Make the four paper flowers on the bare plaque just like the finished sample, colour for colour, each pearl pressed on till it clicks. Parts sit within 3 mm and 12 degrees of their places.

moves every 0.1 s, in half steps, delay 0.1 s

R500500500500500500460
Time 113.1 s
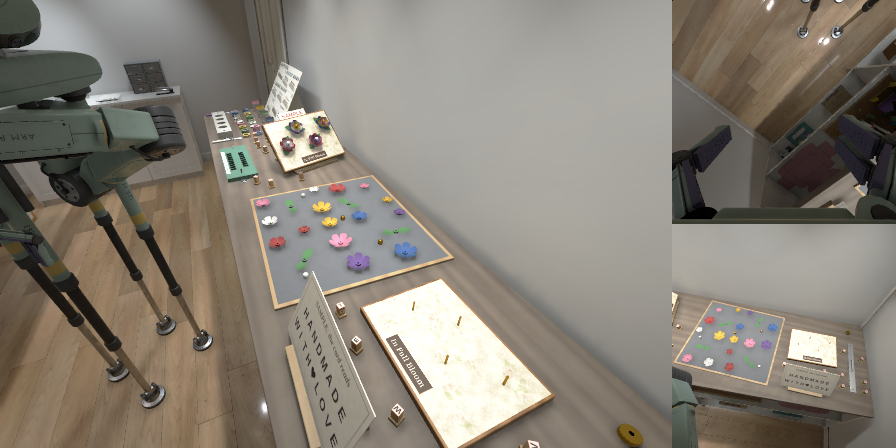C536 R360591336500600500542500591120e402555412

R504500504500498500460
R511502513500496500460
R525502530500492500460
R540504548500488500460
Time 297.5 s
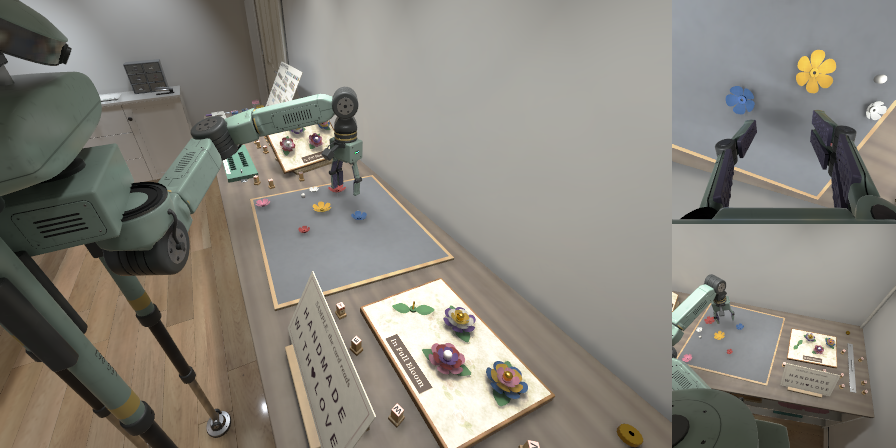C536 R502617463500600500428500569069e415574452

R468506606502472500500
R474518590500476500500
R480528568500480500500
R488530539502488500500
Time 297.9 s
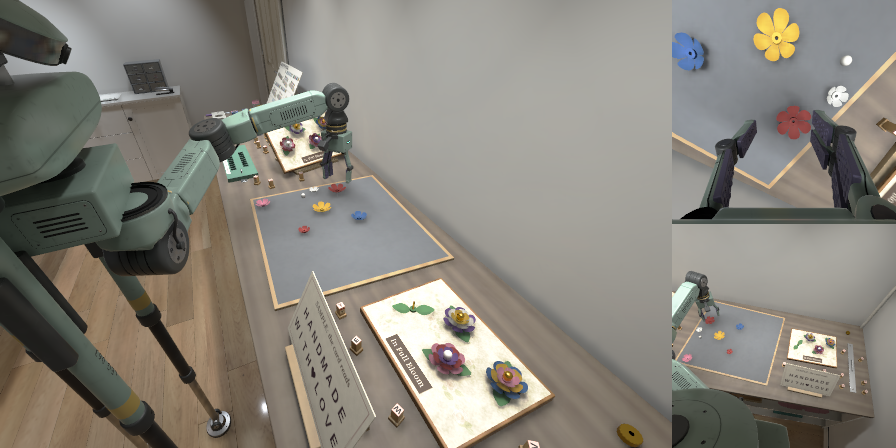C536 R496620484500600499416500555069e413576453

R496526518502494500500
R500516504502498500500
hold
R500500498
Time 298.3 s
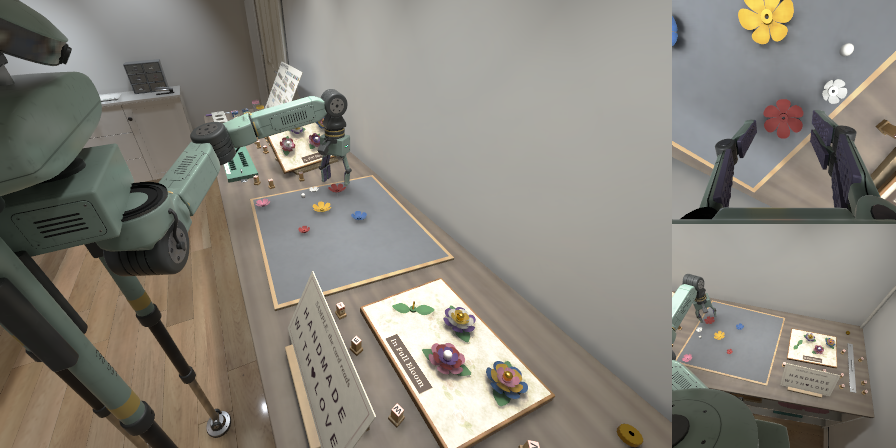C536 R495624487500600500414500551069e413578453

hold
hold
R502510500
R502522500
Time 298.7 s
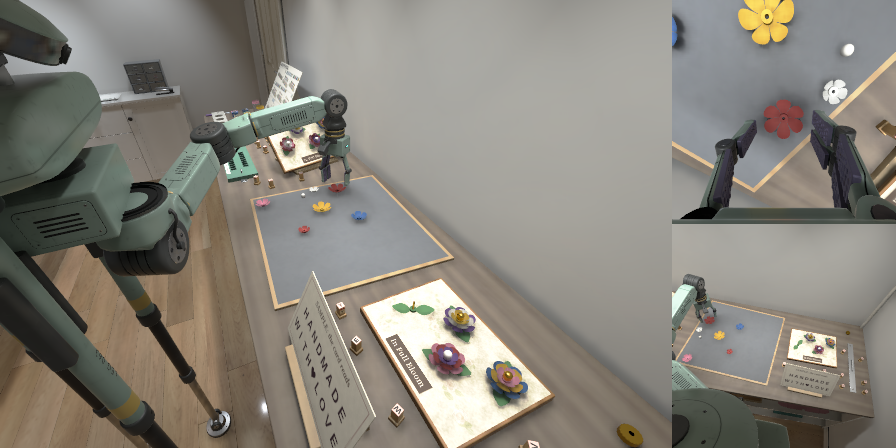C536 R495624487500600500414500551069e413578453

R502532500
R500532500
R500524500
R500516500
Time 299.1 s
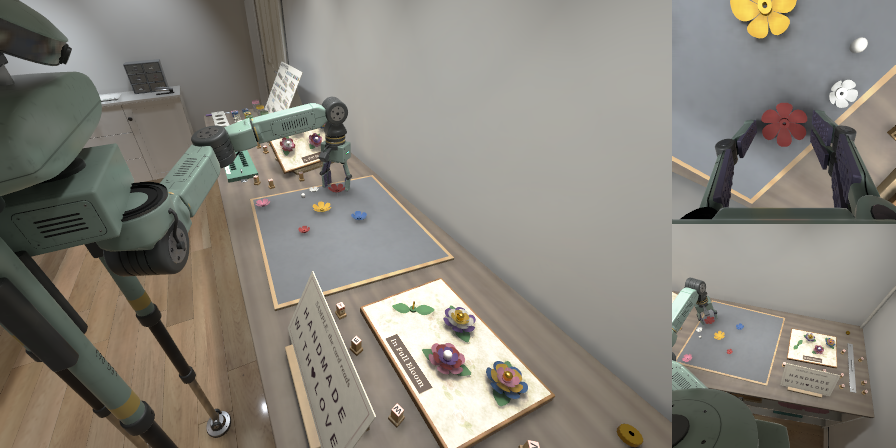C536 R495630487500600500414500551069e413581454

hold
hold
R500500500500500500486
hold
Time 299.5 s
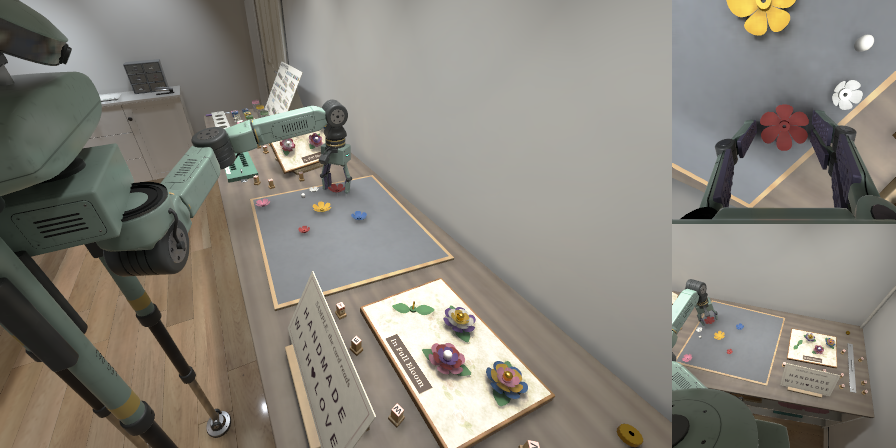C536 R495632487500600500414500551069e412582454

hold
hold
hold
hold
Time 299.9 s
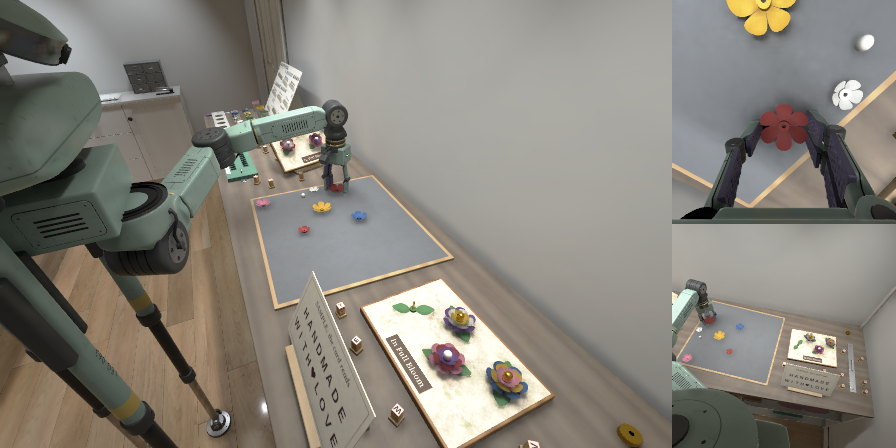C536 R495632487500600500414500551055e412582454

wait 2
R500490500
R500478500
R500468500
R500466500
R500470500
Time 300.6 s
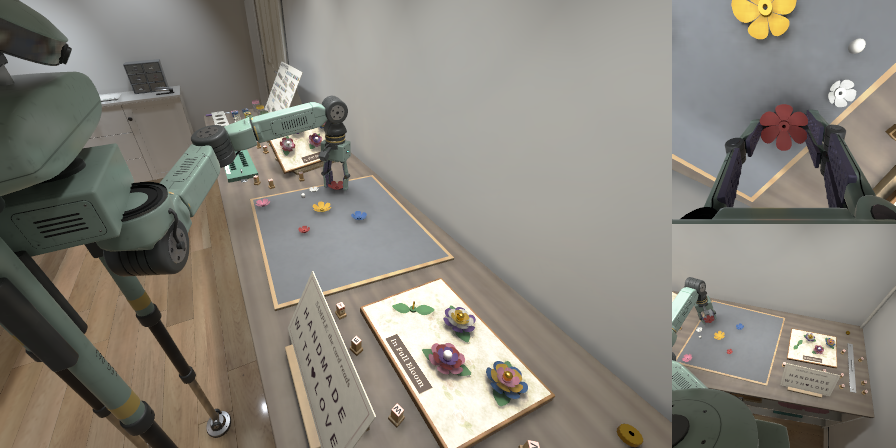C536 R495628487500600500414500551055e413580454

R500478498
R500488498
R500496500
hold
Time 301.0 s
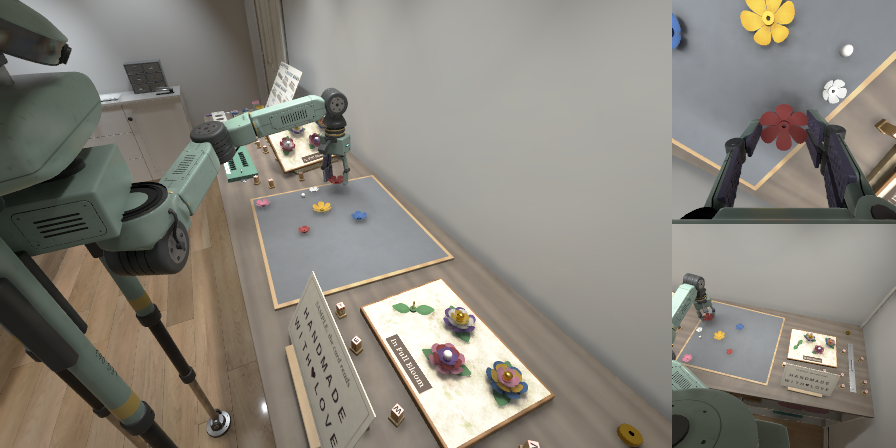C536 R495623487500600500414500551055e413577453

hold
R503496490500498500500
R506492476500496500500
R514484453500494500500
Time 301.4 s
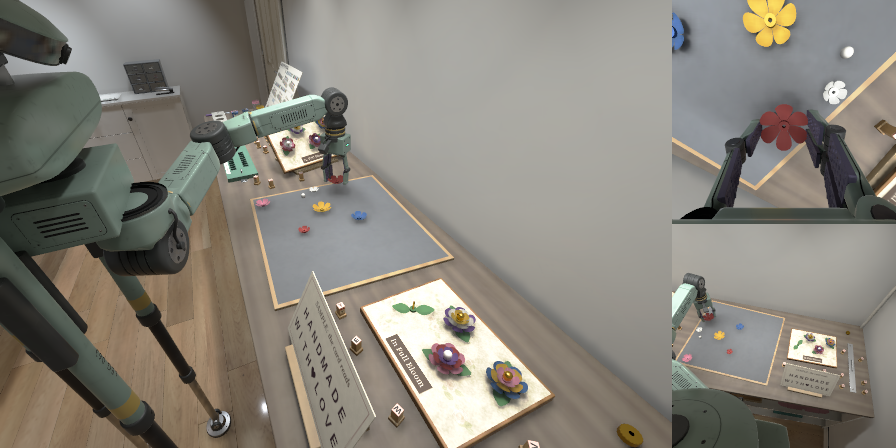C536 R496623486500600500414500550055e413577453

R520480432500494500500
R528476410500492500500
R532476396500490500500
R534482391500488500500
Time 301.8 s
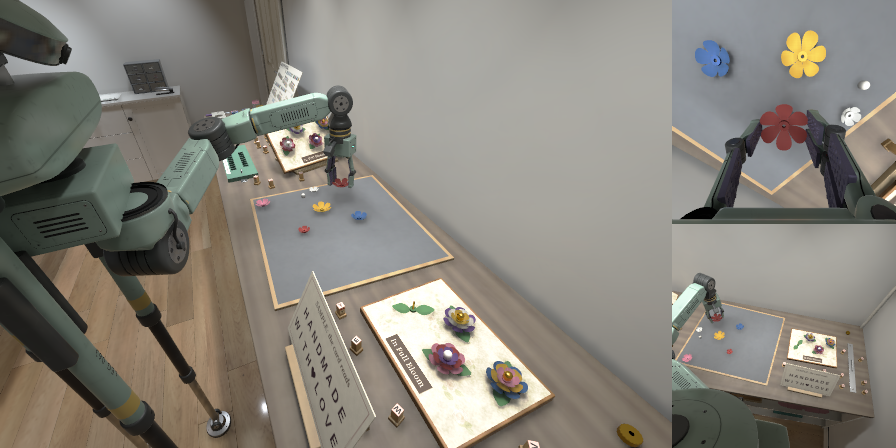C536 R500618471500600500411500546055e413575453

R534490387498488500500e523478492
R534496389498490500500e527482492
R535498385498490500500
R534500387498488500500
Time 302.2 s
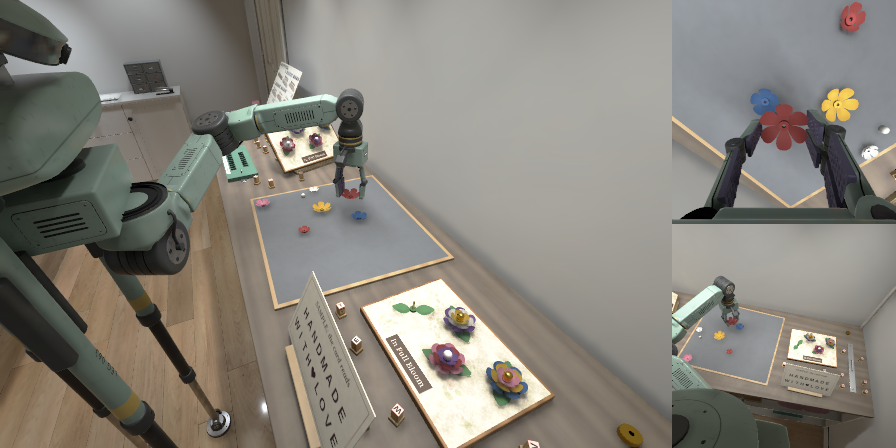C536 R507616448500600501408500539055e417570451

R534500387498488500500
R534500389500490500500
R534500389500490500500
R534500389498488500500
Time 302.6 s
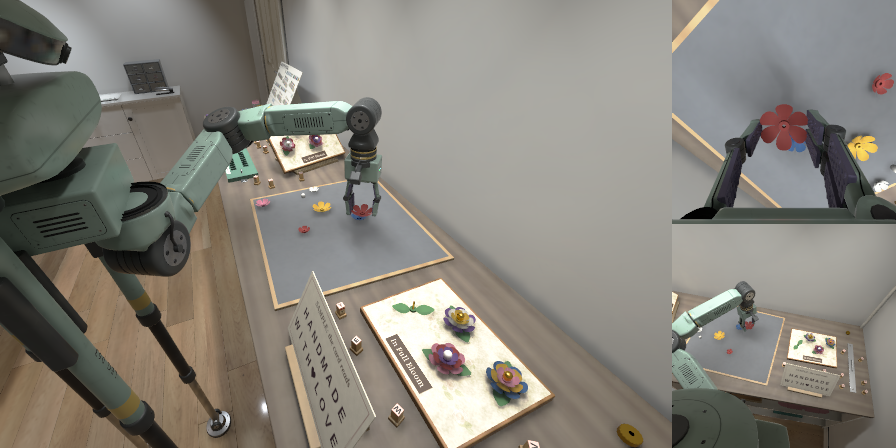C536 R514616425500600501405499531055e427568449

R536500387498488500500
R534500387498490500500
R535500385500490500500
R534500387500488500500
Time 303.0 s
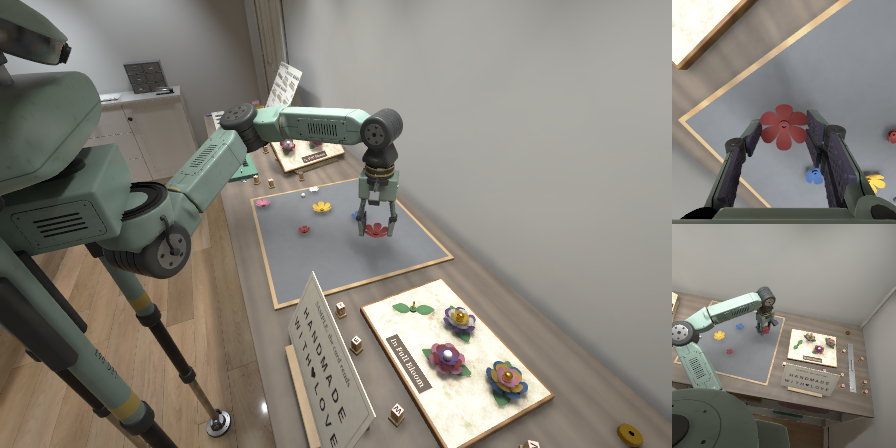C536 R521617402499600500403499523055e440565443

R534500389500488498500
R534500389498490498500
R532500390498490500500
R532500394498490500500e571504444
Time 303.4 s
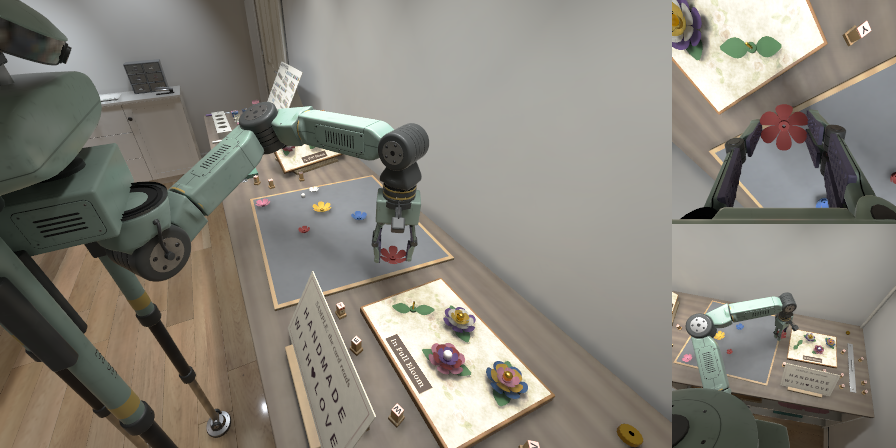C536 R528617378500600500401500515055e455562434

R531502398500490500500e569518446
R528508414500492498500e559518451
R520512434500494498500e542512462
R512514461
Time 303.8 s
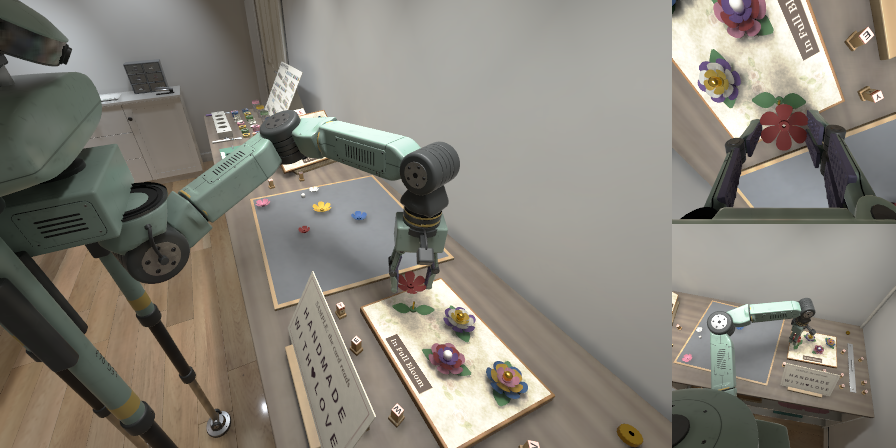C536 R534618359500600501400500509055e469564423

R506516480498498500500
R503510494
hold
R500500500
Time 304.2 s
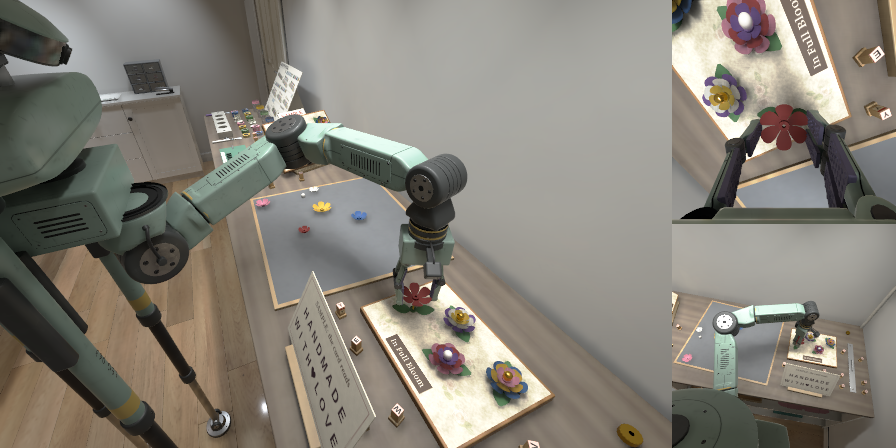C536 R535620355500600500400500507055e472566419

hold
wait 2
R498506500
R498514500
R500514500
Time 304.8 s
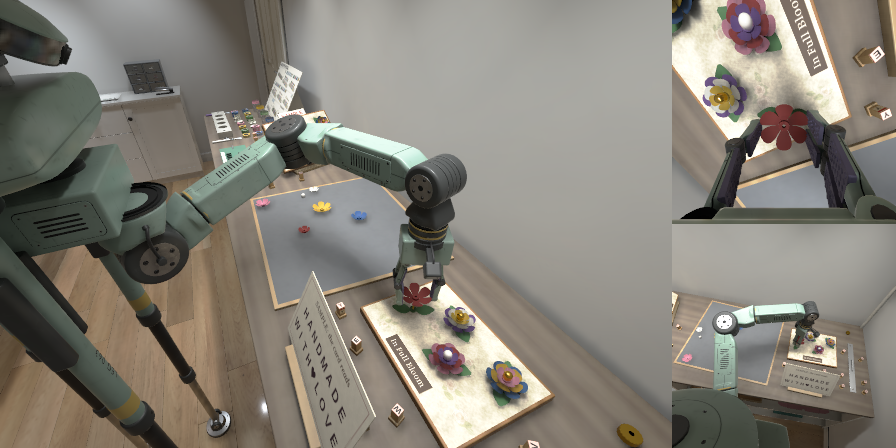C536 R535620355500600500400500508055e472566420

R500510500
R500508500
R500510500
R500516500
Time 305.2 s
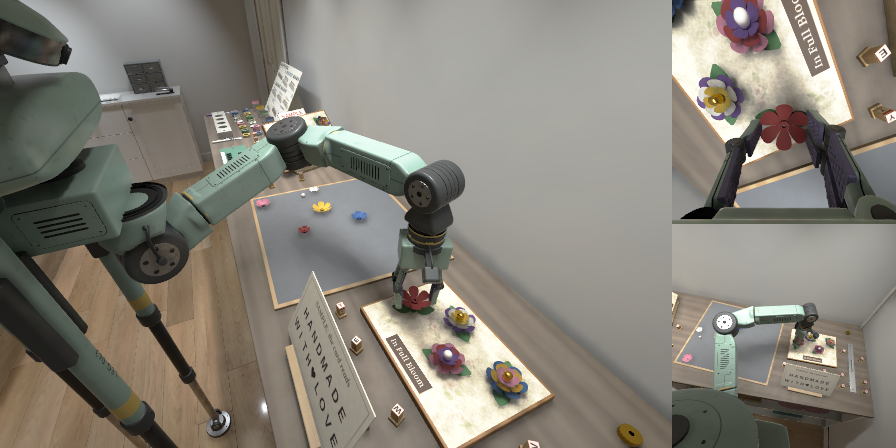C536 R535623355500600500400500508055e472567420

R500520500
R500522500
R500518500
R500510500
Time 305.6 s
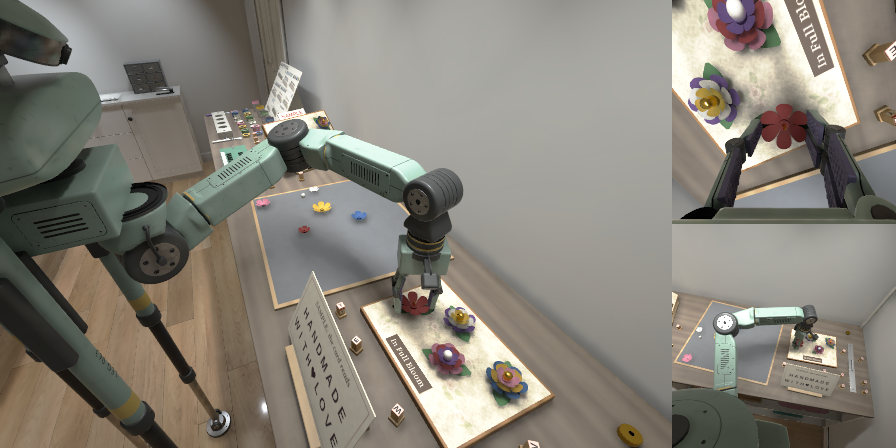C536 R535627355500600500400500508055e473569420

hold
hold
R500500500500500500509
hold
hold
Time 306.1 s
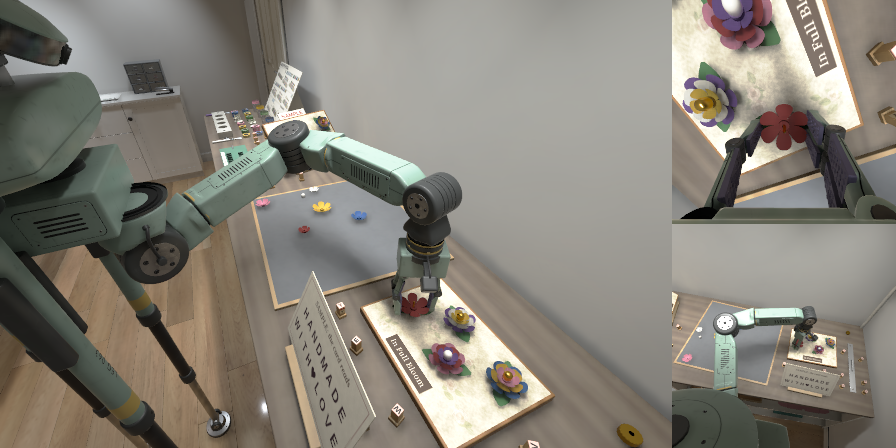C536 R535628355500600500400500507055e473569421

hold
hold
hold
R500490500
R500476502
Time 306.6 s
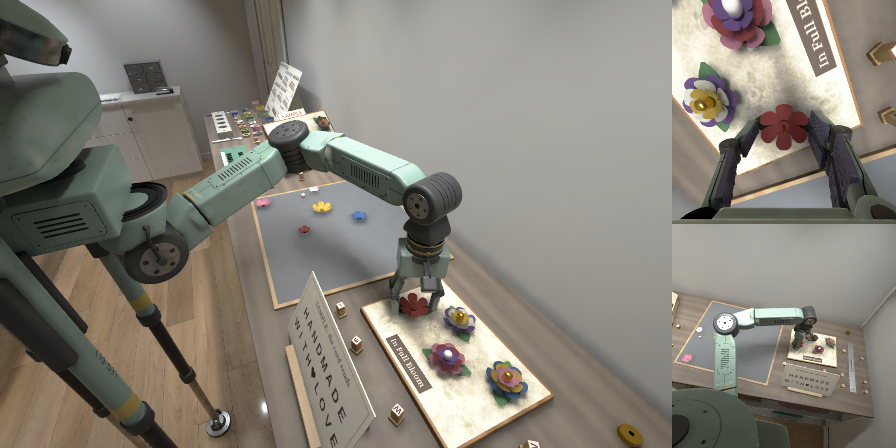C536 R535628355500600500400500507064e473569421

R493460507
R482454520500500500495
R462462543500498500500
R442474563
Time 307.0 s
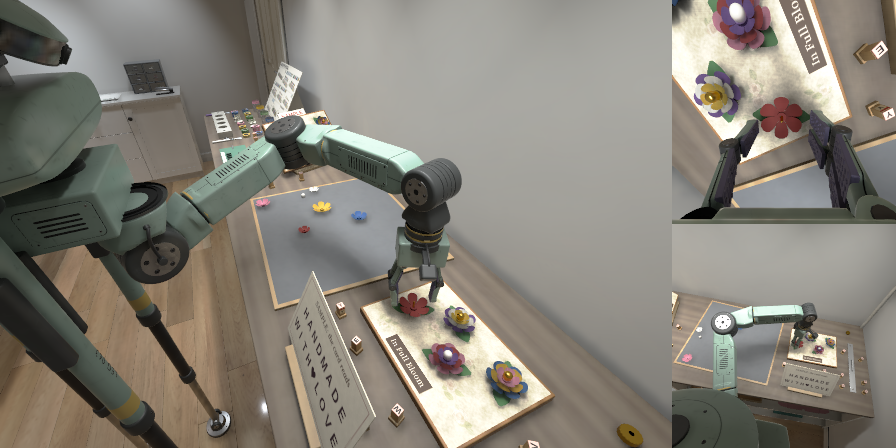C536 R534621357500600500400500508063e470566422

R429488578500498500500
R424496583500498500500
R424500585500496502500
R422500585
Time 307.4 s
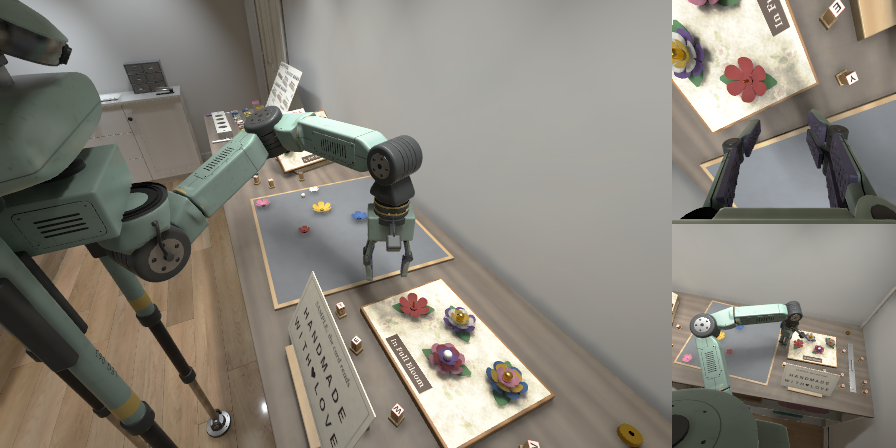C536 R520617372501600500400501506059e455564434

R422500585502498502500
R422500587502498502500
R422500587500498502500
R422502587500498502500
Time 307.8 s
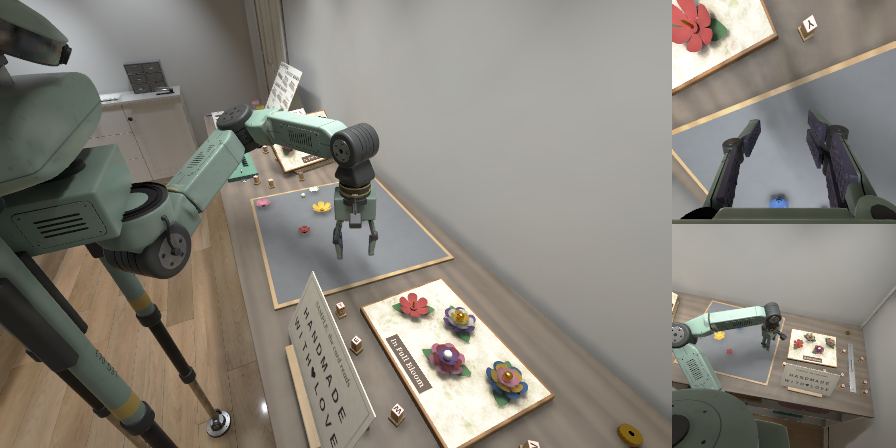C536 R505617389501600500400501504059e435566446

R422502585500496502500
R422500583
R422500585
R424500585502498500500e390514500
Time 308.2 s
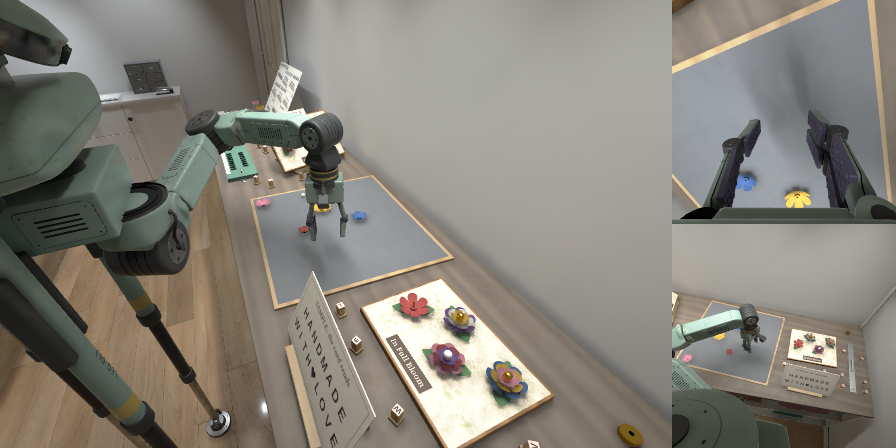C536 R488617407500600500400500502059e411571452

R424500585502496500500e383490485
R424500585e388488478
R422500585500498502500
R424500585500498502500e404504471
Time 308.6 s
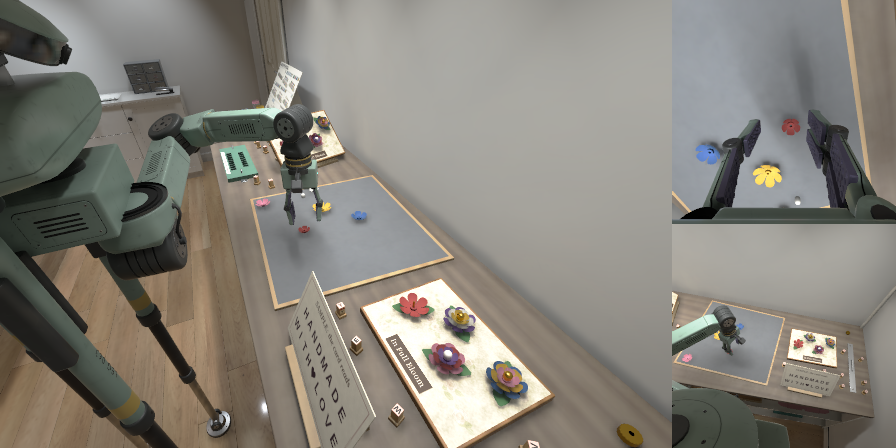C536 R473617424501600500400501500059e387571450

R424500585500496502500e405492463
R422500585e415496462
R424500583e425506465
R422502585502498500500e432490458
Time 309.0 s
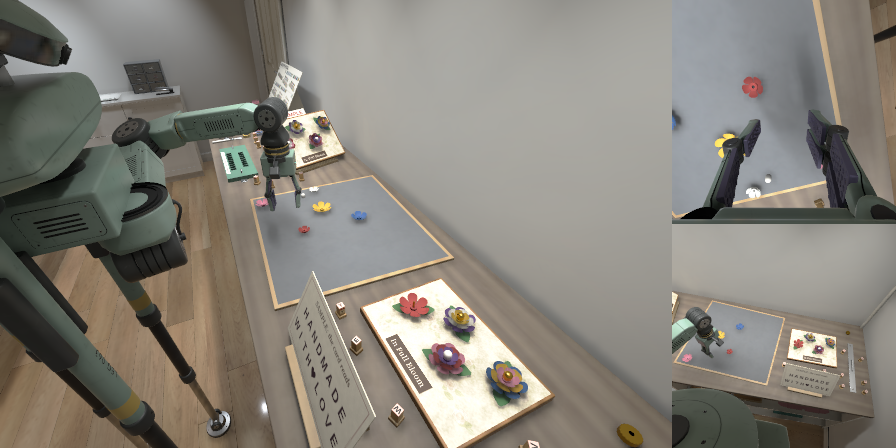C536 R457617442500600500400500498059e368572443

R422502585502496500500e440488458
R426506580e453502468
R438518569500498502500
R453528554500498502500
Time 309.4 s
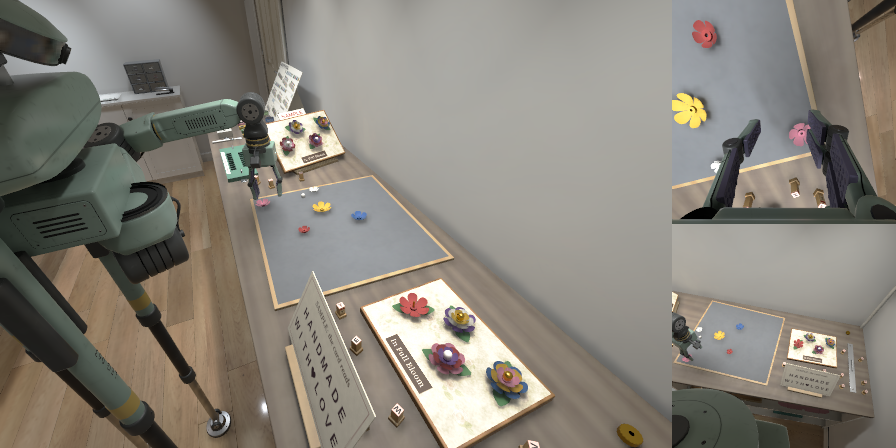C536 R441618459501600500400501497059e355572435

R473530532
R489526513502498500500
R500516502
hold
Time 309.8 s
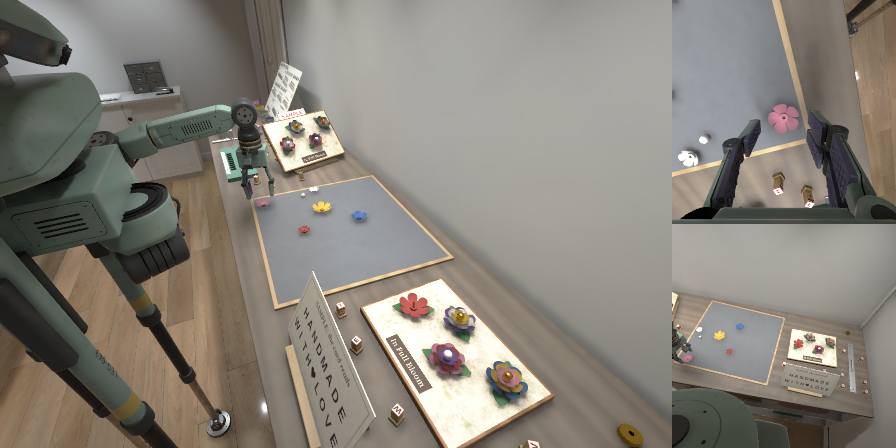C536 R434623466500600499400500495059e351576434

hold
hold
R500510500
R500520502
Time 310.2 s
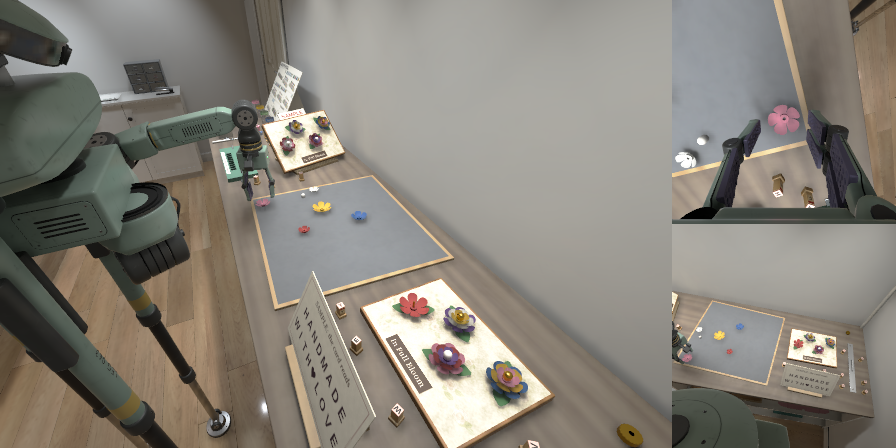C536 R434624466500600500400500495059e351576434

R500528502
R500528500
R500522500
R500514500
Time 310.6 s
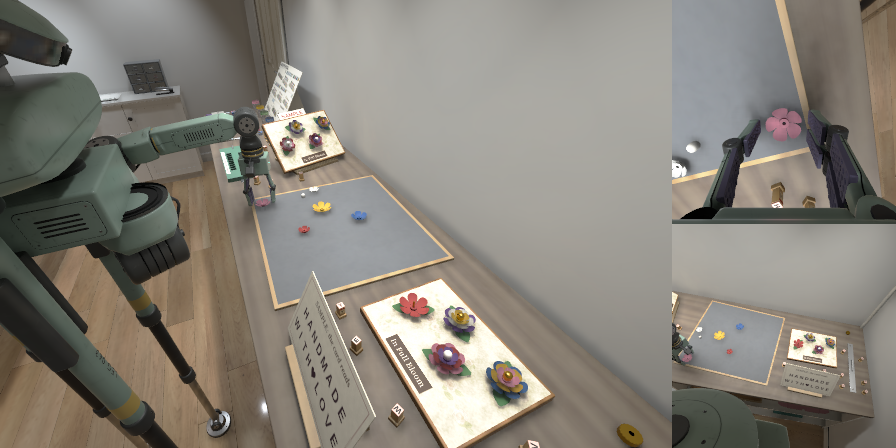C536 R434630467500600500400500495059e351579434

hold
hold
R500500500
R500500500500500500486
hold
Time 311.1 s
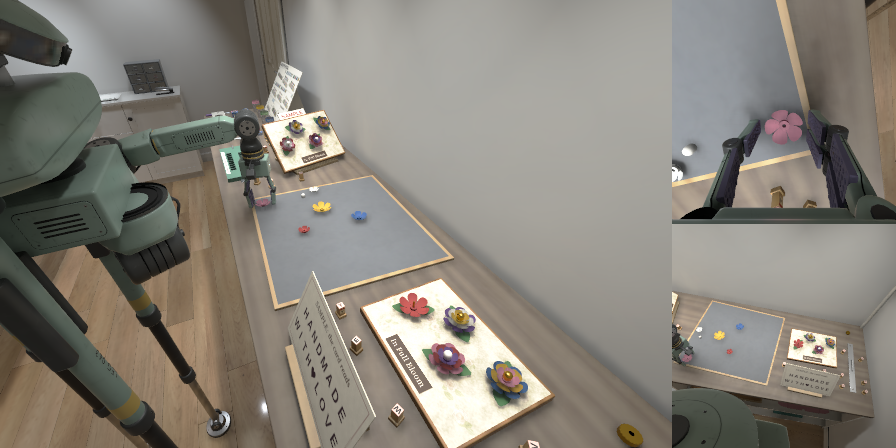C536 R434631467500600500400500495059e351580434

hold
hold
hold
hold
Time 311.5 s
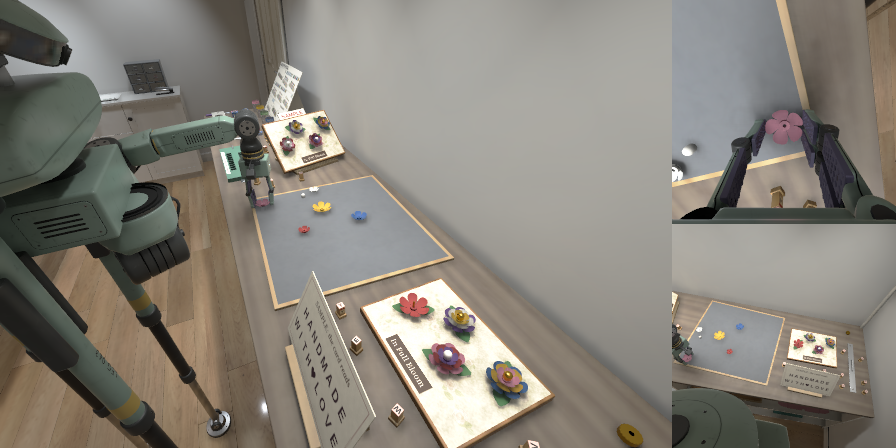C536 R434631467500600500400500495046e351580434

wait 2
R500490500
R500480500
R500470500
R500466500
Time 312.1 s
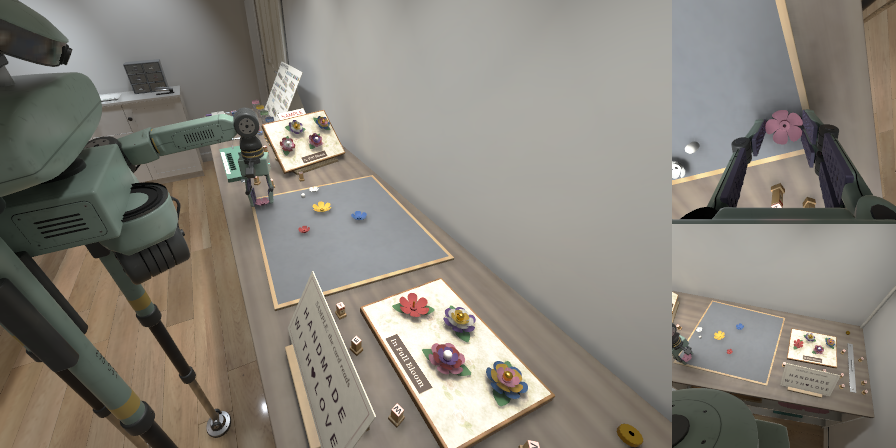C536 R434629467500600500400500495045e351579434

R500470500
R500476500
R500488500
hold
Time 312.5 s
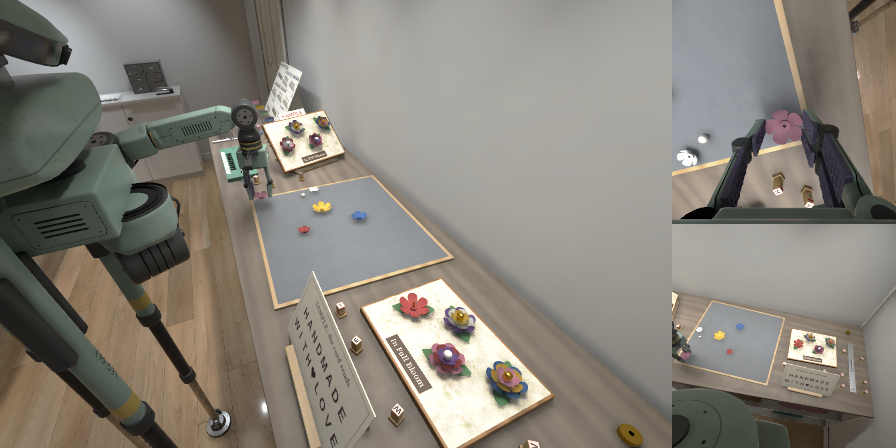C536 R434623467500600500400500495045e351576434

hold
R509496493
R518492482
R533484463500502500500
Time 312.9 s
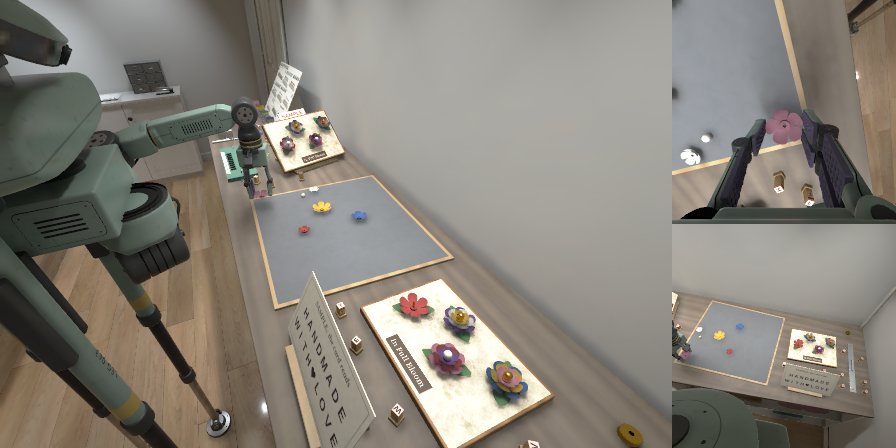C536 R435622466500600500400500495045e352575434

R547478446500504500500
R562476431500506500500
R574478418500506500500
R578484415500506500500
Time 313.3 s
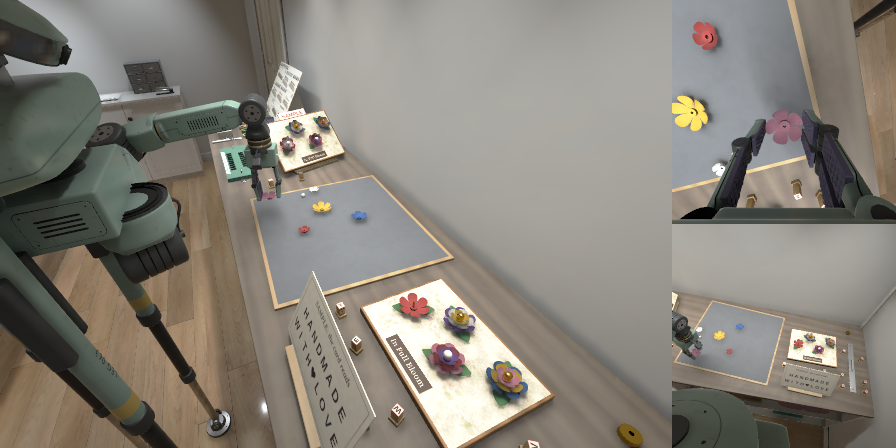C536 R446618454500600500400500498045e357572437

R580490413500506500500e568468528
R580494413498508500500e574468527
R580498413498508500500
R580500411498506500500
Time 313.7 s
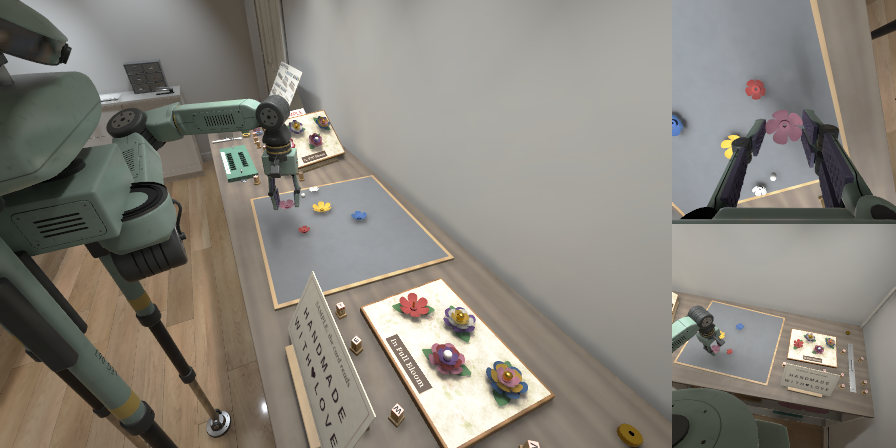C536 R462616436499600500400499503045e371565442

R580502411500506498500
R580500413500506498500e606504528
R580500413498506498500e612512524
R580500413498506500500
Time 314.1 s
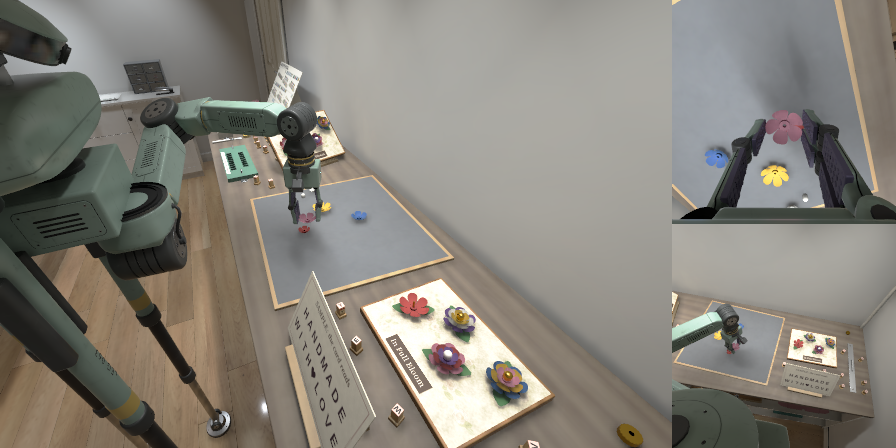C536 R478616418500600501400499507045e391561447

R578500413498506500500e618500503
R578500413500506498500e623514499
R580502415500506498500
R580502415500508498500
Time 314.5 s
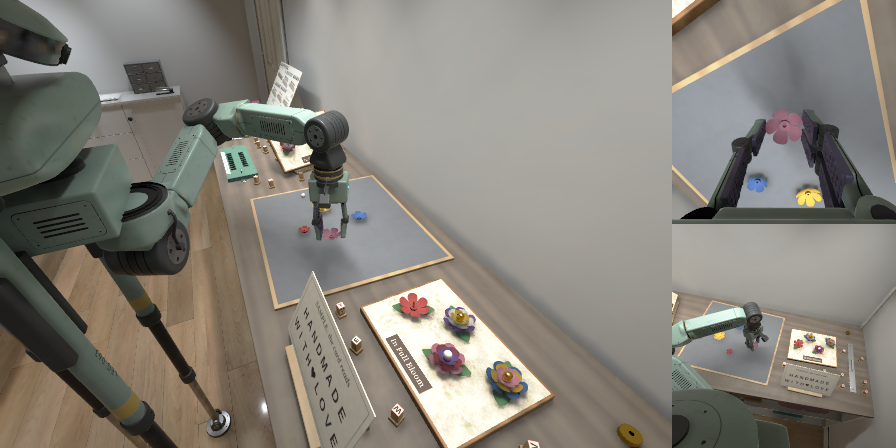C536 R495616400499600501401499511045e416562449

R580500411498508498500
R578498411498506498500
R578500413500506500500e614518456
R578500415500506500500e613530452
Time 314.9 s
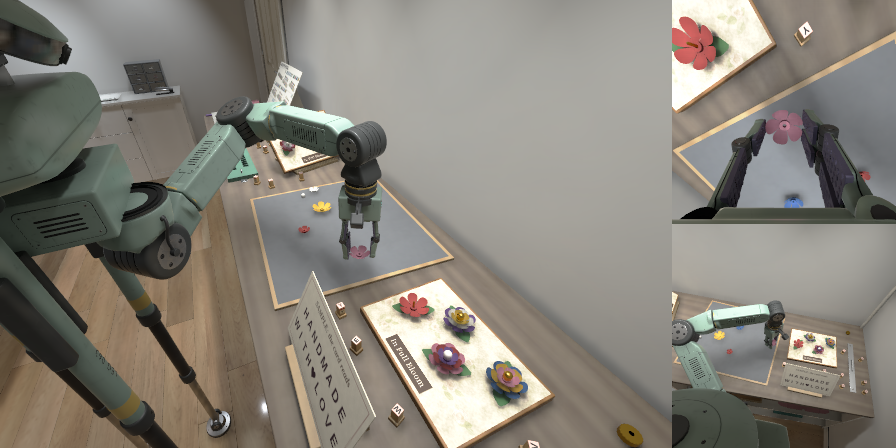C536 R511616382500600500401499516045e439561442

R580502413498506498500
R576500419500506498500
R571502424500506498500
R562506433500506498500
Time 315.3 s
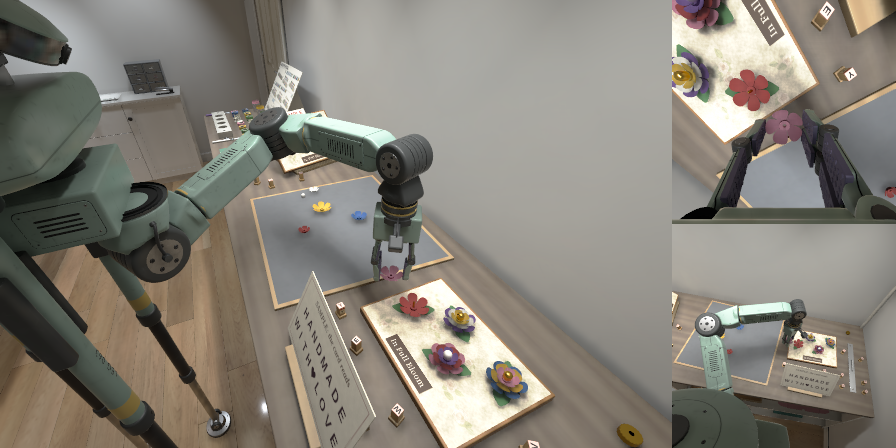C536 R527616365499600500402499520045e461564430

R547512450
R529514472
R515516487
R506510497498502498500
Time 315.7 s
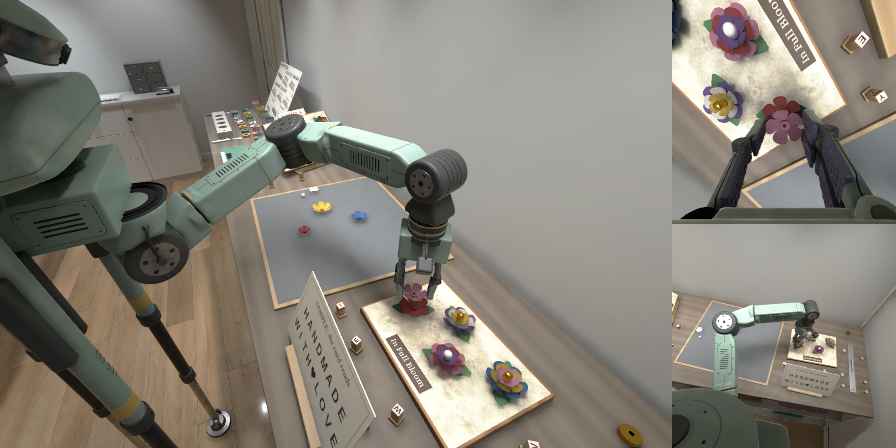C536 R535619356499600501403499522045e472565420

hold
hold
hold
R498508500
